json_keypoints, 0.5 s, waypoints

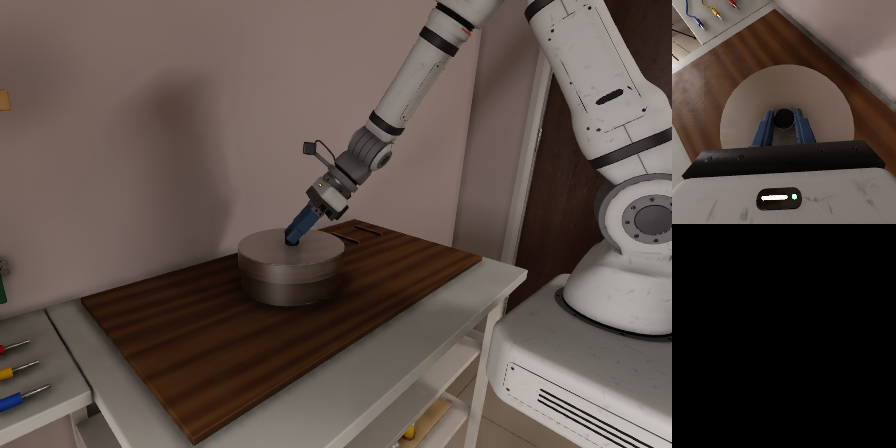R 544 257 116, 33 58 -75, 87 -50 -1, 27. Camera -18 667 357, 70 -65 -30, -67 -74 4
{"arm": {"points": [504.9, 187.9, 205.0, 523.8, 269.3, 115.7, 564.7, 245.6, 115.3]}}

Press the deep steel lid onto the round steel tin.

{"arm": {"points": [504.1, 187.7, 200.9, 527.4, 266.5, 111.5, 559.5, 248.0, 111.2]}}
